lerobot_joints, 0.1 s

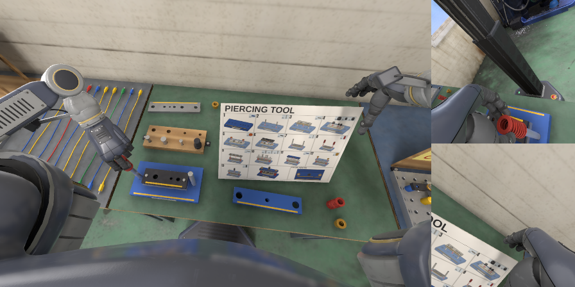R joints 70 64 -54 120 59 -101 27, 432 -300 326, 0 0 -100, 100 0 0, 96, tips 15 -12 123, 21 106 124, 4 106 125, -13 107 122, -28 104 102. L joints 86 81 -99 106 112 -98 -113, 267 313 192, 2 1 -100, 71 71 2, 22, tips 16 -27 124, 24 -65 125, 7 -64 126, -10 -43 56, -22 -42 51. Torso joints 711. Base. Head 8 62. Camera 97 9 693, 46 7 -88, 14 -99 0
{"right_j1.pos": 69.9, "right_j2.pos": 63.6, "right_j3.pos": -53.9, "right_j4.pos": 119.8, "right_j5.pos": 58.6, "right_j6.pos": -101.1, "right_j7.pos": 27.0, "right_grip.pos": 100, "right_thumb_x.pos": 14.9, "right_thumb_y.pos": -12.1, "right_thumb_z.pos": 123.1, "right_index_x.pos": 21.1, "right_index_y.pos": 105.7, "right_index_z.pos": 124.2, "right_middle_x.pos": 3.9, "right_middle_y.pos": 106.3, "right_middle_z.pos": 125.3, "right_ring_x.pos": -12.5, "right_ring_y.pos": 106.7, "right_ring_z.pos": 121.6, "right_little_x.pos": -28.2, "right_little_y.pos": 104.4, "right_little_z.pos": 102.2, "left_j1.pos": 86.1, "left_j2.pos": 81.4, "left_j3.pos": -99.0, "left_j4.pos": 106.1, "left_j5.pos": 112.4, "left_j6.pos": -98.1, "left_j7.pos": -113.2, "left_grip.pos": 23, "left_thumb_x.pos": 15.7, "left_thumb_y.pos": -26.7, "left_thumb_z.pos": 124.4, "left_index_x.pos": 23.7, "left_index_y.pos": -64.6, "left_index_z.pos": 124.9, "left_middle_x.pos": 6.7, "left_middle_y.pos": -63.6, "left_middle_z.pos": 125.7, "left_ring_x.pos": -10.4, "left_ring_y.pos": -43.0, "left_ring_z.pos": 55.7, "left_little_x.pos": -22.1, "left_little_y.pos": -42.0, "left_little_z.pos": 51.0, "t1.pos": 710.9, "forward.pos": 0.0, "left.pos": 0.0, "turn_left.pos": 0.0, "pan.pos": 8.0, "tilt.pos": 61.9}

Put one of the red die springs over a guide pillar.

{"right_j1.pos": 69.9, "right_j2.pos": 63.6, "right_j3.pos": -53.9, "right_j4.pos": 119.8, "right_j5.pos": 58.6, "right_j6.pos": -101.1, "right_j7.pos": 27.0, "right_grip.pos": 100, "right_thumb_x.pos": 14.9, "right_thumb_y.pos": -12.0, "right_thumb_z.pos": 123.1, "right_index_x.pos": 21.1, "right_index_y.pos": 105.6, "right_index_z.pos": 124.3, "right_middle_x.pos": 3.9, "right_middle_y.pos": 106.3, "right_middle_z.pos": 125.3, "right_ring_x.pos": -12.6, "right_ring_y.pos": 106.7, "right_ring_z.pos": 121.6, "right_little_x.pos": -28.2, "right_little_y.pos": 104.3, "right_little_z.pos": 102.2, "left_j1.pos": 86.1, "left_j2.pos": 81.0, "left_j3.pos": -99.4, "left_j4.pos": 105.8, "left_j5.pos": 111.8, "left_j6.pos": -97.9, "left_j7.pos": -113.4, "left_grip.pos": 8, "left_thumb_x.pos": 16.5, "left_thumb_y.pos": -40.7, "left_thumb_z.pos": 120.6, "left_index_x.pos": 22.7, "left_index_y.pos": -59.0, "left_index_z.pos": 123.6, "left_middle_x.pos": 6.4, "left_middle_y.pos": -56.1, "left_middle_z.pos": 122.7, "left_ring_x.pos": -10.7, "left_ring_y.pos": -42.7, "left_ring_z.pos": 55.8, "left_little_x.pos": -21.6, "left_little_y.pos": -41.9, "left_little_z.pos": 50.9, "t1.pos": 710.9, "forward.pos": 0.1, "left.pos": 0.0, "turn_left.pos": 0.0, "pan.pos": 8.0, "tilt.pos": 61.9}
